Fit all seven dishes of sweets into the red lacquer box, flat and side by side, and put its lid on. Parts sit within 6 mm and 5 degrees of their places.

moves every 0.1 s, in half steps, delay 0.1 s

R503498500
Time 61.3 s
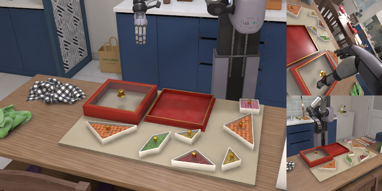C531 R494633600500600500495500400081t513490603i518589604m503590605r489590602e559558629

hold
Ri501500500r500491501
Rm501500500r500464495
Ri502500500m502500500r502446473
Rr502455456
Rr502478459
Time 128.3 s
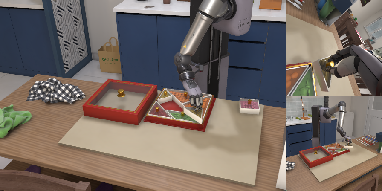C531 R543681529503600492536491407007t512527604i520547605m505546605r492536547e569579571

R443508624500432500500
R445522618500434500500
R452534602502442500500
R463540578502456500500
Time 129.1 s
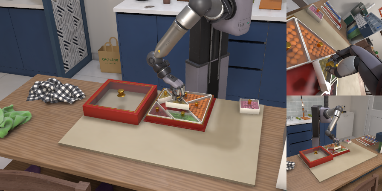C531 R529689559507600495580491441007t512527604i520547605m505546605r492536547e552590570

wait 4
R502500500
hold
hold
hold
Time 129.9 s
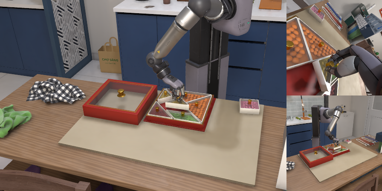C531 R529689559507600495581491442007t512527604i520547605m505546605r492536547e552591570

hold
R502500500498500502500
R502502498496502502500
R502506498494502502500
R502510500
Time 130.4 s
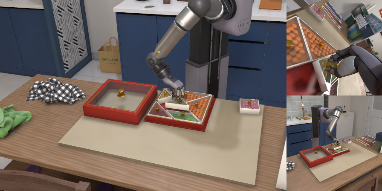C531 R529689559507600494581491441007t512527604i520547605m505546605r492536547e551591570

R504516500498500502500
R504520498
R508524494e484512503
R510526492
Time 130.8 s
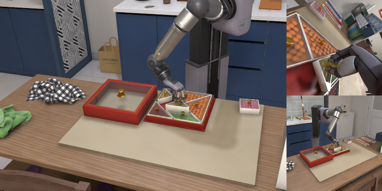C531 R530692558506600493580491441007t512527604i520547605m505546605r492536547e550592570

R510524492
R508522494
R504516498
R502512500
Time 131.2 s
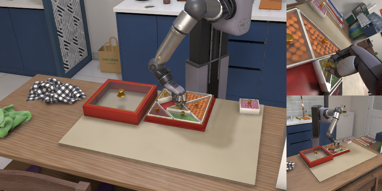C531 R531696557506600493581491441007t512527604i520547605m505546605r492536547e548593571

hold
R502502500
R502500500
hold
hold
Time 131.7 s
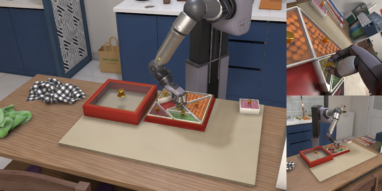C531 R531698557506600493581491441007t512527604i520548605m505546605r492536547e547594571

Rt500504499i499497499m500499499
R502498500t500499500i500499500m500499500
R502496500t500498500i500502500m500502500
R502492500t500497500i500503500m500503500
R504480502t500497500i500504500m500504500
R510464502498500498500t500493500i500510500m500511500r500499502
R536450504498496496500t500486500i500516500m500518500r500499504
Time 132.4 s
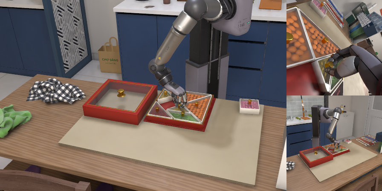C531 R531696557506600493581491441014t512524604i520551605m505550605r492536547e548594571

R566444505496494492500r500498505
R606454507495490488500t500493500r500499505
R638470510493486484500r500499504
R660486513491484484500r500500503e538460506
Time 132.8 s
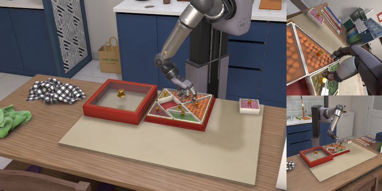C531 R541689558510599491582486444042t512512604i520566605m505566605r492534553e554587570

R670494513493482484500
R674498514493482484500r500500501
R674500514495482486500
R676502514497482488500
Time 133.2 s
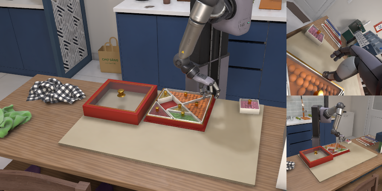C531 R568688559520597488585477453042t512512604i520566605m505567605r492534555e561582571

R674504512496482490500
R670508513498482492500
R658508513498484494500
R628508512500488496500e528510489
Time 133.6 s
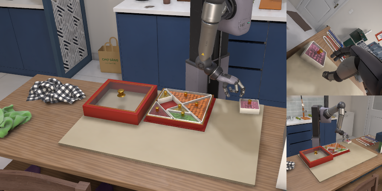C531 R595689561526596488588471462042t512512604i520566605m505567605r492534555e566580570

R594506510500490498500e522508491
R556502506
hold
hold
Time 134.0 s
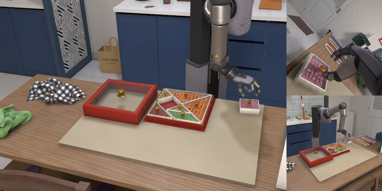C531 R609690562528596490589471466042t512512604i520566605m505567605r492534555e571582569

hold
hold
R502508500504500508500t500504500i499496500m500496500
R502516500507500518500t500505500i499495500
R504528498509500526500i500495500m500495500
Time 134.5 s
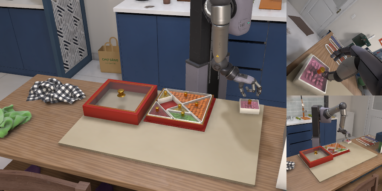C531 R610690562527596490590471466041t512512604i520566605m505566605r492534555e571582568

R504536500511500530500t500504500i500495500m500496500
R504538500509500528500t500504500i500495500m500496500
R504534500509500524500t500504500i500495500m500496500
R502524500t500504500i500495500m500496500
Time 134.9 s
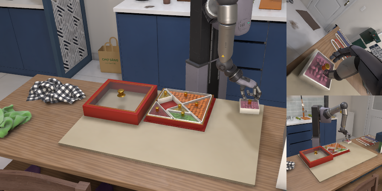C531 R610695562513599495593486465030t512518604i520559605m505561605r492534555e578582568

R502516500t500504500i500495500m500496500
Rt500504500i500495500m500496500
R500504502500502502500t500504500i500494500m500496500
Rt500504500i500494500m500496500
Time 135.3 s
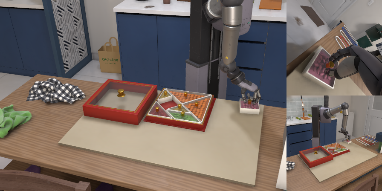C531 R610699562506600498593493465020t512522604i520553606m505556605r492534555e582583567

R502498502t500504500i500494500m500496500
Rt500504500i500494500m500496500
Rt500505500i500493499m500496500
Rt500500499i500499499m500495500
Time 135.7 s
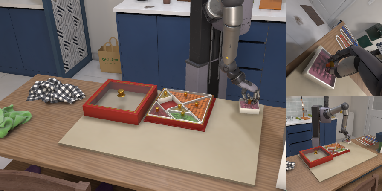C531 R610699562506600498593494464011t512526605i520548606m505551605r492534555e582583567

Rm500495500
Rt500500499m500495500
Rt501502500i499498500m500500499
R500496502t501508499i499496499m500499499r500500499
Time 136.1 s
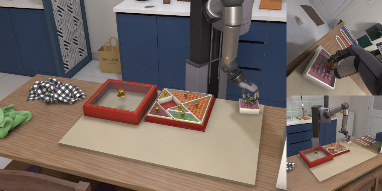C531 R610699562506600498593494464010t512525604i520547605m505547606r492534555e582583567

R498482502m500500499r500500498
R490462504500502500500t500506499
R466434507500510500500t500506499i499496499m500498499r500500498
R433414511500520500500t501507498m500497498r500500498
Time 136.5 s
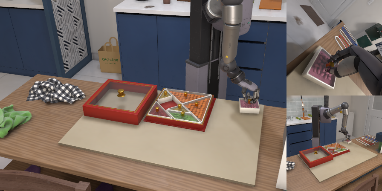C531 R609697562506600498593494464008t512526605i520546606m505547605r492534554e582581568

R391414513500532500500t501508498i499495499r500500498
R357426518500542500500t501509497i499494498m500496498r500500498
R337452521500548500500t501509497r500500498
R327474522500552500500r500500498
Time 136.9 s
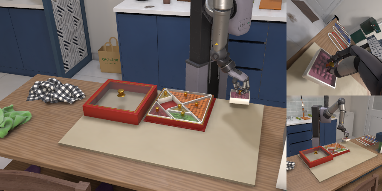C531 R595685563505600497587494452008t512527605i520546606m505547605r492534551e573569577

R325490522500552500500r500500498
R323496520500554502500r500501498
R321498520500554502500
R321500522500554502500
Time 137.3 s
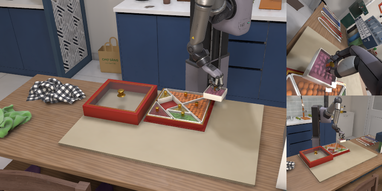C531 R568682566505600495570493429007t512527604i521545606m505547605r492534549e562568581

R319502522500552502500
R323506522502552502500t502510498r500501499e432542501
R337518519502548502500e436556491
R359530518500542502500e441566485
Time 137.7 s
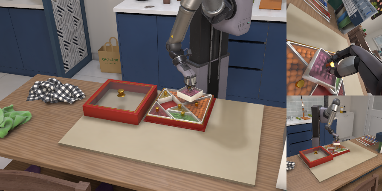C531 R540682569503600494547493412007t512527604i521545606m505547605r492535548e553573580

R399538514500530502500e453564486
R438536509500518502500
R470524505500510502500
hold
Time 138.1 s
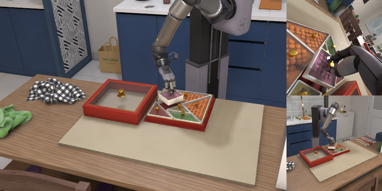C531 R521687571502600494530494405007t512527605i521546606m505547605r492536547e544582579

R498504500
hold
hold
hold
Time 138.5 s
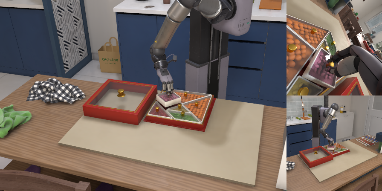C531 R519689571502600494528494404007t512527605i521546606m505547605r492536547e543584579

R502498500500504500500
R502498500502508498500
R502500498502510498500
R502500498504510496500
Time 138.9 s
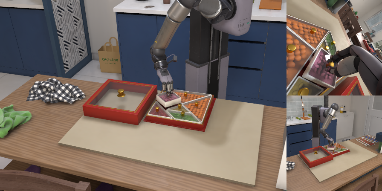C531 R519689571502600494526494404007t512527605i521546606m505547605r492536547e543584579

R502504498502508498500
R502508500t503509497i498494497m499497499r500501499
R502516500
R502520502
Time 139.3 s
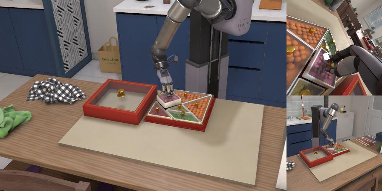C531 R519690571503600496522495402007t513527605i520546605m505547605r492536547e543584579

R502524502
R502526502
R502526500
R502522500
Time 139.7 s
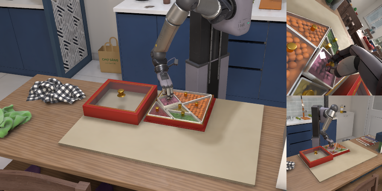C531 R519694571503600495522495402007t513527604i520546605m505547605r492537546e541586579

R502516500
R504512500
Rt501509497
hold
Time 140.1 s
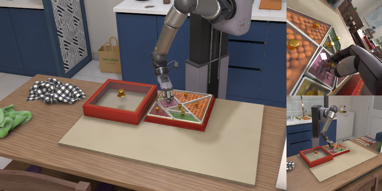C531 R519697571503600496522495402007t513527604i520546605m505547605r492537546e539589579

hold
R502498502500496500500
R502496502500490500500
R502498502500486500500
R502500502500484500500
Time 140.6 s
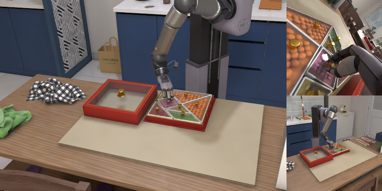C531 R520697571503600496523495403007t513527604i520546605m505547605r492537546e539589579

R502500500500488500500
hold
Rt500509498m501498500
hold
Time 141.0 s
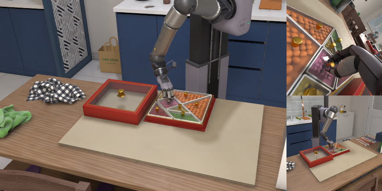C531 R520698571503600496530495405007t513527604i520546605m505547605r492537546e539590579

hold
Rt500505499i499497499m500499500
R502498502t500500499i500499500m499500500
R502496502t500499500i500502500m499501500
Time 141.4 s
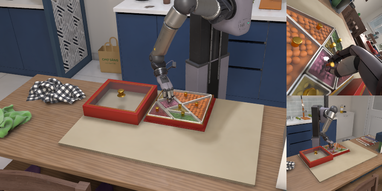C531 R520697571503600496530495405007t513527605i520546605m505547605r492537546e539590578

R502492502t500497500i500503500m499503500
R500480500t500497500i500504500m500504500
R496466502498500500500t500492500i500511500m500510500r500499502
R478442507494502498500t500485500i501518500m500517500r500498505
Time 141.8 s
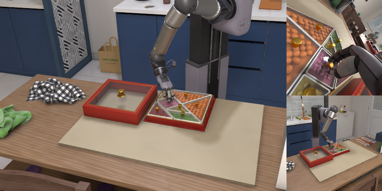C531 R520696571503600496530495405014t512523605i520550606m505550605r492537546e539589578

R453424512486504497500t500482500i500522500m500521500r500498506e504478508
R415416520478506495500t500488500i499515500r500498506
R385420527472510495500m501508500r500499504
R362440536470512493500r500500503
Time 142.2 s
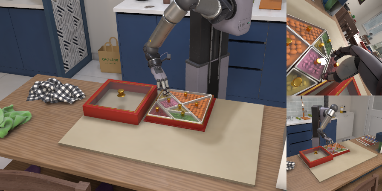C531 R511685572505599488528487405052t512507605i520571606m505571606r492534553e540586579

R352460538472512495500
R348480539476512495500r500500501
R348494537480512497500
R356504536484510499500
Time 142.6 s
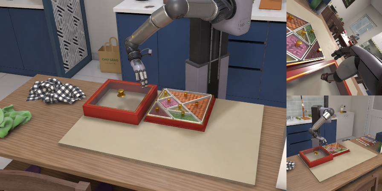C531 R488678577507596474521473406053t512506605i520572606m506572606r492534555e530595584

R368510532488510499500
R399514524
R429514517496506500500
R462510508
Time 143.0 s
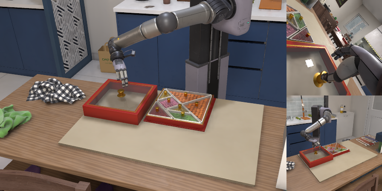C531 R468680582507594468516467407053t512506605i520572606m506572606r492534555e520613592

hold
hold
hold
hold
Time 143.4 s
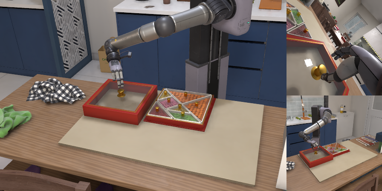C531 R464681583506594467515467407053t512506605i520572606m506572606r492534555e518619595

R502508498510500502500t500504500i500497500m500495500
R502518498522500505500t500505500i500496500
R502532494532500507500m500495500
R502540494536500508500t500504500i500496500m500494500
R502542494534500507500t500504500i500495500m500494500
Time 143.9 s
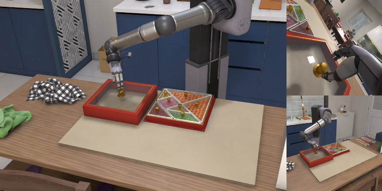C531 R464684583504597475515475404046t512510605i520569606m505567606r492534555e519617594

R504538498528500505500t500504500i500495500m500494500
R502528498t500504500i500495500m500494500
R504518498510500502500t500504500i500494500m500494500
R502510500t500504500i500494500m500494500
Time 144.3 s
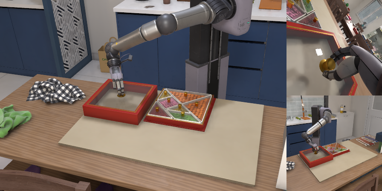C531 R464690583501600491516491402035t513514605i520563606m505560606r492534555e520615593

Rt500504500i500494500m500494500
Rt500505500i500494500m500494500
Rt500505500i500494500m500494500
Rt500505500i500494500m500499499
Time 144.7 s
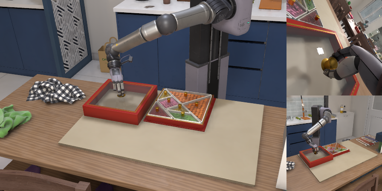C531 R464692583501600493516493402024t513519605i520556606m505554606r492534555e520616593

Rt500505500i500499500
Rt500504499i500497499m500496499
Rt501508498i499495498m500493498r500500498
Rt501510497i499492498m499492498
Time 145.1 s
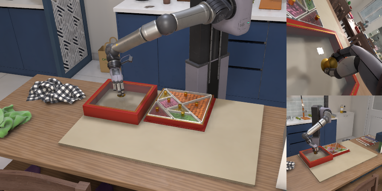C531 R464692583501600493516493402019t513522605i520554606m506552606r492534555e520616593

Rt501511497i499493498r500500497
R504494500t501512497i499493498
R504482500r500500498
R506462498t501513497i499493498r500500498
R518434495m500494498r500500498
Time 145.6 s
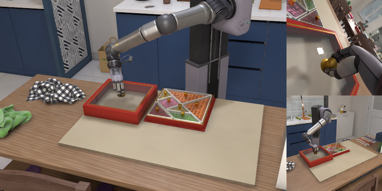C531 R464691583501600493516493402017t513522605i520553606m505550606r492534552e520615592

R538410490i499492498r500500498
R575398481r500500498
R611402473r500500498
R642424466
